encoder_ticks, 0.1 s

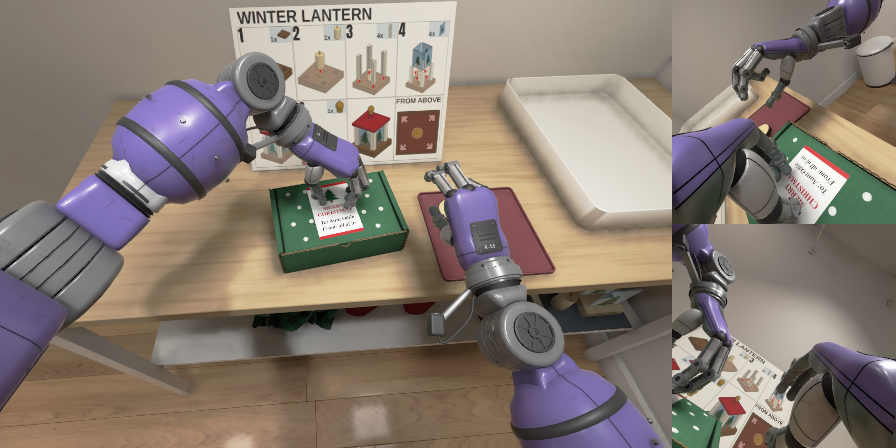R joints 0 18 -1 129 103 13 -92, 461 -227 132, 88 -3 -48, 48 2 88, 40, tips 15 19 124, 23 75 125, 6 75 125, -10 40 66. L joints 89 9 -60 67 85 -78 -60, 520 -81 86, 0 -2 -100, 27 96 -2, 28, tips 15 -25 125, 21 -68 126, 4 -69 125, -12 -69 122. Torso joints 394. Base. Head -11 54. Camera 171 -14 504, 58 -11 -81, -19 -98 0
2050,2253,2038,3513,3223,2193,1006,40,15,19,124,23,75,125,6,75,125,-10,40,66,3062,2146,1371,2808,3017,1156,1369,28,15,-25,125,21,-68,126,4,-69,125,-12,-69,122,394,0,0,2048,1922,2661

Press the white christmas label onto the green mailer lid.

2083,2255,2066,3449,2985,2229,1268,40,15,19,124,23,75,125,6,74,125,-10,41,66,3037,2165,1363,2862,3006,1168,1397,28,15,-25,125,21,-69,125,4,-68,125,-12,-69,122,395,0,0,2048,1922,2661
